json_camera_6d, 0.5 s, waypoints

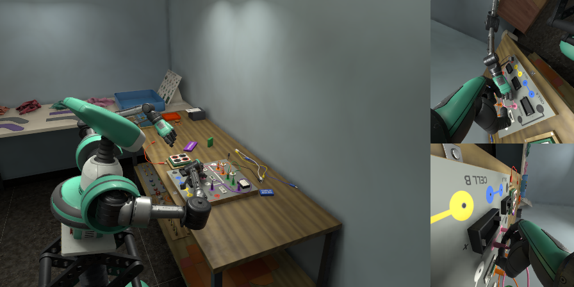R -60 166 1633, 60 39 70, -62 -33 71, 1, tips 18 35 106, 19 56 107, 7 45 63, -10 44 55, -22 42 51. L -233 10 1600, 35 75 56, -50 -36 79, 13, tips 17 -27 106, 17 -67 108, 6 -44 74, -10 -40 66, -21 -39 59. Base. Camera 1667, 0 -91 -41
{"right": {"position": [-0.060, 0.166, 1.633], "rotation": [-0.506, 0.862, -0.039, -0.618, -0.330, 0.714], "gripper": 0.001, "thumb": [0.018, 0.035, 0.106], "index": [0.019, 0.056, 0.107], "middle": [0.007, 0.045, 0.063], "ring": [-0.010, 0.044, 0.055], "little": [-0.022, 0.042, 0.051]}, "left": {"position": [-0.233, 0.010, 1.600], "rotation": [-0.790, 0.560, -0.251, -0.502, -0.355, 0.788], "gripper": 0.013, "thumb": [0.017, -0.027, 0.106], "index": [0.017, -0.067, 0.108], "middle": [0.006, -0.044, 0.074], "ring": [-0.010, -0.040, 0.066], "little": [-0.021, -0.039, 0.059]}, "base": [0.000, 0.000, 0.000]}

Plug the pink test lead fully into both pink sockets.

{"right": {"position": [-0.058, 0.184, 1.636], "rotation": [-0.508, 0.860, -0.045, -0.616, -0.326, 0.717], "gripper": 0.000, "thumb": [0.020, 0.052, 0.095], "index": [0.023, 0.040, 0.096], "middle": [0.007, 0.045, 0.063], "ring": [-0.010, 0.044, 0.055], "little": [-0.021, 0.041, 0.051]}, "left": {"position": [-0.232, 0.011, 1.600], "rotation": [-0.790, 0.559, -0.251, -0.502, -0.356, 0.788], "gripper": 0.013, "thumb": [0.017, -0.028, 0.106], "index": [0.017, -0.068, 0.107], "middle": [0.006, -0.044, 0.074], "ring": [-0.010, -0.040, 0.066], "little": [-0.021, -0.040, 0.059]}, "base": [0.000, 0.000, 0.000]}
